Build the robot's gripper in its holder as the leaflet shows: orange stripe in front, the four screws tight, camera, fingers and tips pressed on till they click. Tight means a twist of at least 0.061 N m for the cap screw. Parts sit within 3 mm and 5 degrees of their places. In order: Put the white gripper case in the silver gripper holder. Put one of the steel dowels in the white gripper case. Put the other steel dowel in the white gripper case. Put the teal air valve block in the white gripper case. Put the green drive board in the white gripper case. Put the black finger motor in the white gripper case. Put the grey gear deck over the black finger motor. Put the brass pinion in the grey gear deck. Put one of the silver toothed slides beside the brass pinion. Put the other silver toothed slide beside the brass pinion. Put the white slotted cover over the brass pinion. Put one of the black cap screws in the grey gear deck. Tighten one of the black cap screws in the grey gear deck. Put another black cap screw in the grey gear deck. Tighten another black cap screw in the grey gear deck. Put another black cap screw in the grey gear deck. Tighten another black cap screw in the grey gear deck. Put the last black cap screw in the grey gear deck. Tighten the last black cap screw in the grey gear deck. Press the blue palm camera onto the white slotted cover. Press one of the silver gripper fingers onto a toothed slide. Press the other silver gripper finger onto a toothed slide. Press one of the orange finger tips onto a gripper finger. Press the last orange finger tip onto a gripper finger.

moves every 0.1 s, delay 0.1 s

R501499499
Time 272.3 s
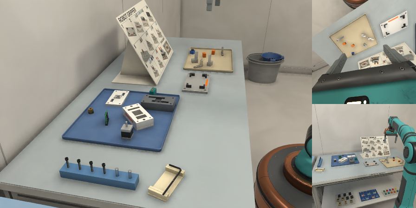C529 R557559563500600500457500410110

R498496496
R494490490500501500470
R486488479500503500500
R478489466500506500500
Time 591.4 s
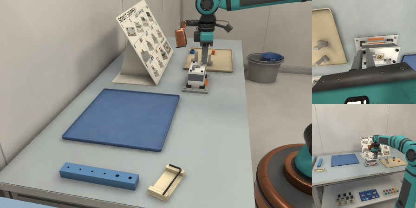C529 R545606525501600500494500400012

R501484500500482501500
R501487500500460501500
R501492500500442501500
R501496500500435500500
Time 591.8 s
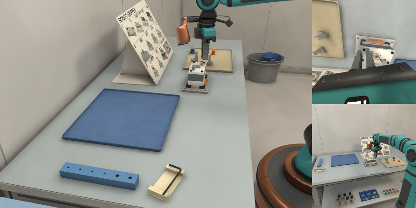C529 R545601525500600500522500402012

R501498500500433500500
R501499500500433500500
R501499500500433500500
R501499500500435500500
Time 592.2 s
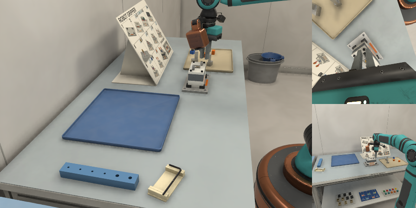C529 R545601525500600500586500449012

R501503500500451500500
R501508500
R501511500500492500500
R501512500500499500500
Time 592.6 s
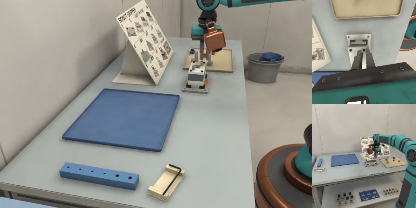C529 R545602525500600500600500499012

R501508500
R501503499500500500488
hold
hold
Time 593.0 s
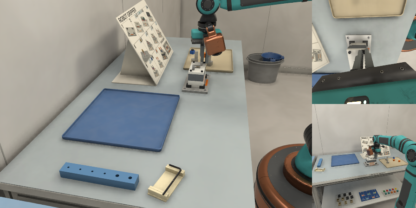C529 R545606525500600500600500500007

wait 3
R501499500500523500500
R501499500500546500500
R501499500500564500500
R501499499500567500500
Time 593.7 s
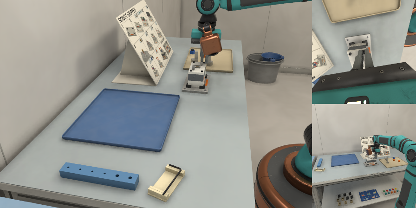C529 R545606525500600500597500477007

R501499499500568500500
R501499499500568500500
R501499499500568501500
R501499499500566501500
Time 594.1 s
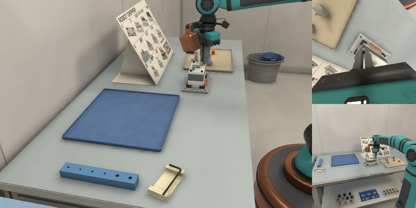C529 R545606525501600500549500413007

R501499499500553500500
R501499500500538500500
R501499500500483500500
hold
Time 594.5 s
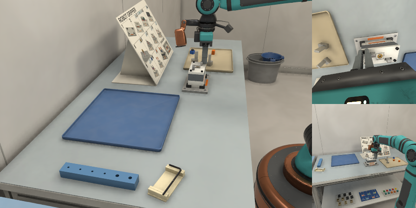C529 R545606525500600500483500401007

hold
hold
hold
R501499500500500500515
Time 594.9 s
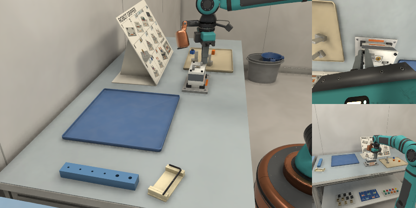C529 R545606525500600500508500400007

R501499500500500500504
hold
hold
R501495499
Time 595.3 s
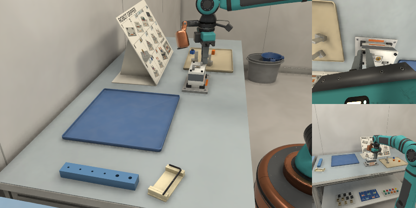C529 R545606525500600500508500400011

R501488499
R501485500500489501500
R501486500500469501500
R501491500500451500500
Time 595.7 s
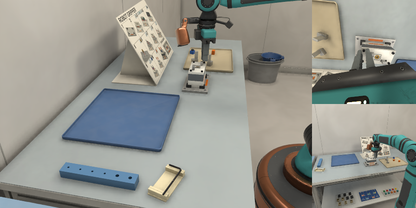C529 R545603525500600500511500401011

R501495500500441500500
R501498500500439500500
R501499500500439500500
R501499500500439500500
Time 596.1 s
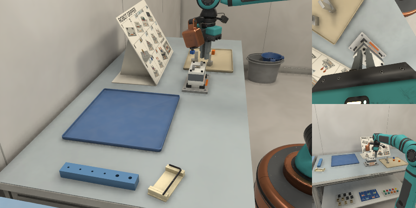C529 R545601525500600500575500434011

R500499500500439500500
R501501500500450500500
R501506500500470500500
R501510500
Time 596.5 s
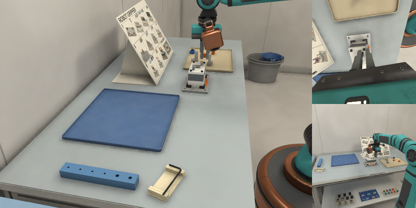C529 R545601525500600500600500496011

R501512500
R501510500
hold
R501501500500500500489
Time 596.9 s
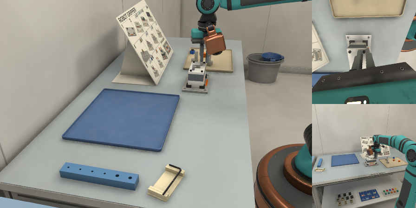C529 R545605525500600500600500501011

hold
hold
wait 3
R501499500500523500500
R501499500500546500500
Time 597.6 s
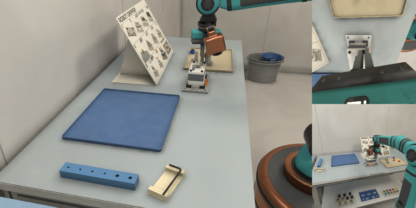C529 R545606525500600500600500501007

R501499499500564500500
R501499499500568500500
R501499499500568501500
R501499500500479500500
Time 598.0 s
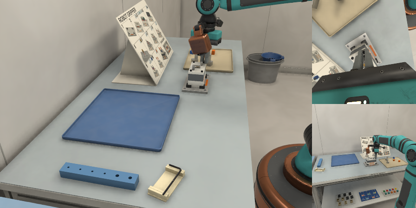C529 R545606525500600500581500441007

hold
hold
hold
hold
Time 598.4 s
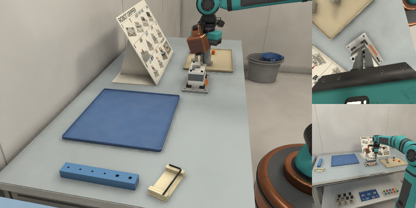C529 R545606525500600500587500450007

R501499500500521500500
R501499500500545500500
R501499500500562500500
R501499500500566500500
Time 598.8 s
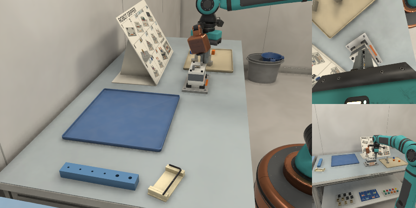C529 R545605525500600500579500438006

R501499500501566500500
R501500500501566500500
R501500500501556500500
R501500500501535500500
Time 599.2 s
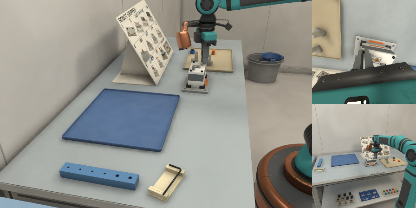C529 R545605525501600500510500401007

hold
hold
hold
R501500500500500501514
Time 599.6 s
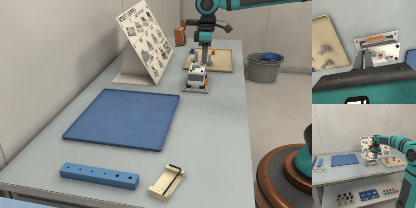C529 R545605525501600500480500402006

R501500500500500501505
R501499500
R501494499
R501487500
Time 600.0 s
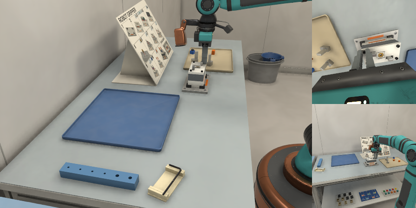C529 R545606525500600500480500402011

R501477503500498500500
R501471509500496500500
R501475523500491500500
R501484538500484500531
